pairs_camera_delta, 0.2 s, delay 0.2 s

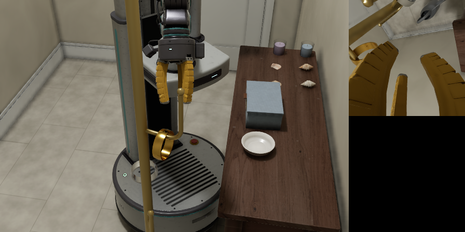R 7 -36 1023, 2 100 8, 33 -8 94, 40. Camera 970, -1 -79 -62

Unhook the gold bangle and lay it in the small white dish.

position x=-13 y=+26 z=-43 rotation rx=-11.0 ry=-12.2 rz=+1.3 grip=-1
